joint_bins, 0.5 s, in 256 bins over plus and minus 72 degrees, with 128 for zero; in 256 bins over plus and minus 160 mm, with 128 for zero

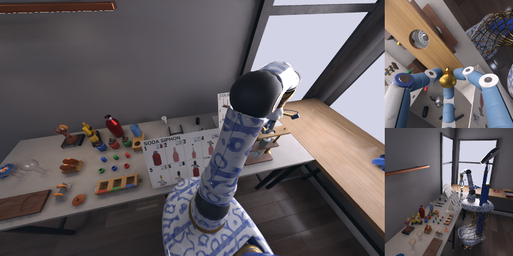R joints 53 18 -24 95 5 70 -168, 181 -420 301, -6 2 -100, -1 100 2, 20, tips 0 -20 146, 15 8 146, -15 9 146. Torso joints 587. Base. Camera 7 109 789, 56 -35 -75, -53 -85 0

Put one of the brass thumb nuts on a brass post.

129 128 128 132 129 123 127 11 128 128 128 129 128 129 128 127 128 128 128 128 128
